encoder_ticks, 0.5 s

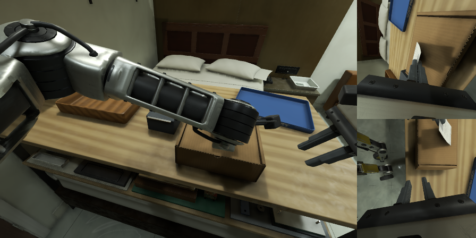R joints 134 90 -122 128 -74 75 -51, 348 -280 1021, 21 36 -91, 98 -4 21, 28. L joints 103 -1 -105 101 -130 74 10, 464 -119 995, 72 -19 -67, -65 16 -74, 0. Torso joints 404. Base. Head 2 39. Camera 126 2 1289, 78 2 -62, 3 -100 0
3569,3068,658,3508,1208,2906,1463,28,3217,2033,849,3202,565,2895,2166,0,404,0,0,2048,2065,2487

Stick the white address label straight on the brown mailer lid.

3568,3068,658,3508,1208,2906,1464,28,3180,2024,813,3230,512,2907,2222,0,404,0,0,2048,2067,2487
